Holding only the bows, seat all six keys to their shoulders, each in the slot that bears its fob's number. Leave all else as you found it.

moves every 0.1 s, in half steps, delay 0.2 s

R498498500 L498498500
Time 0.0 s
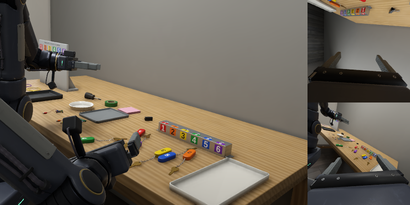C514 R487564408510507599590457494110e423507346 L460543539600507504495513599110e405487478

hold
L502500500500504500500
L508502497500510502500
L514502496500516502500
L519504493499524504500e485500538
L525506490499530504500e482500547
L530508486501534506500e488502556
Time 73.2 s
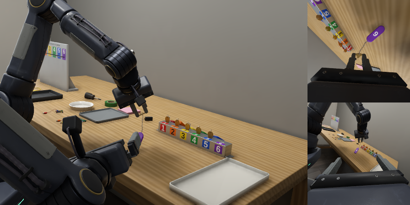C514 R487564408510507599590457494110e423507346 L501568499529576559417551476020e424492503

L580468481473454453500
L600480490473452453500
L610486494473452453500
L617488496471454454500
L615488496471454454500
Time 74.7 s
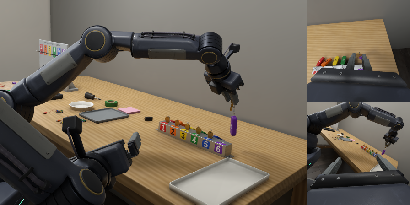C514 R487564408510507599590457494110e423506346 L577560504550572548564507424020e472524487

L505550507
L482546486
L461532467
L447526453
L445518451
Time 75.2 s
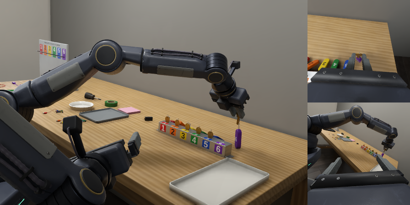C514 R487564408510507599590457494110e423506346 L581573507551571548569500427020e472523487

L450514459
L463514469
L475514479
L486514490
L493510497
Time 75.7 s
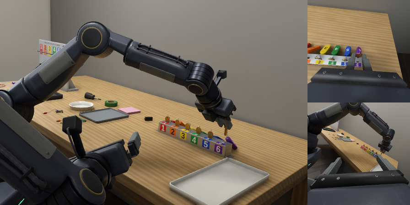C514 R487564407510507599590457494110e423506346 L569579496551571548569500427020e465514484

L498506500
L498504500
hold
hold
hold
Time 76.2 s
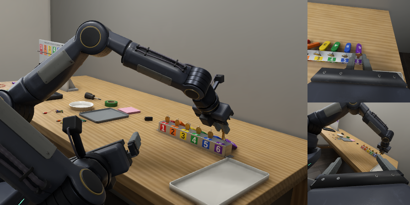C514 R487564408510507599590457494110e423506346 L568581495551571548569500427020e465515483

L498500500
L498502502
L498506502
L498506500
L498508500
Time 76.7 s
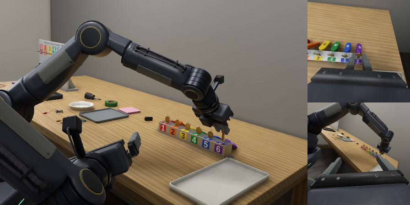C514 R487564407510507599590457494110e423506346 L568582495551571548569500427020e465515483

L498508500
L498508500
L498508500
L498508500
L498508502
